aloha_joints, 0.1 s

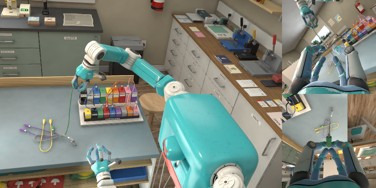R joints 72 78 -38 102 85 -103 11, 488 -394 358, 35 -8 -93, 84 48 27, 10, tips 0 -15 122, 14 0 122, 0 8 120, -9 0 119. L joints 59 20 -82 82 -135 -31 -74, 418 -154 184, 9 -96 25, -100 -9 -1, 30, tips 0 22 123, 22 0 123, 0 -22 123, -21 0 124. Torso joints 510. Base. Camera 555 744 1123, -26 -78 -56, -96 24 12
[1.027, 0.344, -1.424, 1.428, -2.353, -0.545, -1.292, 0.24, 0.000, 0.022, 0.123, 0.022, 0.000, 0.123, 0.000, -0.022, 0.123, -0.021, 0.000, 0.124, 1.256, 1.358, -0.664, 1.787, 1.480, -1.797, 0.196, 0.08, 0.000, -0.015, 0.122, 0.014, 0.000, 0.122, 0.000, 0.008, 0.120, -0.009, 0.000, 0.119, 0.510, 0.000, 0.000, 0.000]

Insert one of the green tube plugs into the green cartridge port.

[1.026, 0.344, -1.424, 1.429, -2.353, -0.545, -1.292, 0.24, 0.000, 0.021, 0.123, 0.022, 0.000, 0.123, 0.000, -0.022, 0.123, -0.022, 0.000, 0.124, 1.372, 1.358, -0.691, 1.780, 1.466, -1.801, 0.462, 0.00, 0.000, -0.005, 0.118, 0.000, 0.000, 0.115, 0.000, 0.000, 0.114, -0.001, 0.000, 0.116, 0.510, 0.000, 0.000, 0.000]
